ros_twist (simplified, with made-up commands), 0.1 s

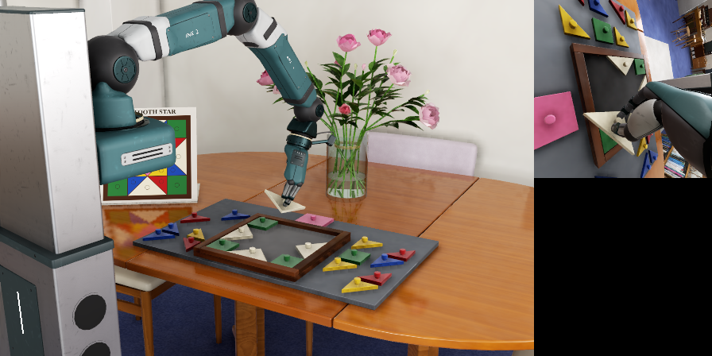R 577 16 803, 3 43 -90, -76 -58 -30, 3, tips 15 34 124, 16 59 125, 6 44 66. Base. Camera -628 -1034 1338, 70 65 -29, 68 -73 -1

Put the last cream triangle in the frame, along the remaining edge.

twist: {linear: {x: -0.031, y: -0.133, z: -0.061}, angular: {x: -0.65, y: 0.65, z: -1.18}}
gripper: {position: 0.000}
thumb: {thumb_x: 0.000, thumb_y: 0.000, thumb_z: 0.000}
index: {index_x: 0.000, index_y: 0.000, index_z: 0.000}
middle: {middle_x: 0.000, middle_y: 0.000, middle_z: 0.000}
cmd_vel: {linear: {x: 0.000, y: 0.000}, angular: {z: 0.00}}
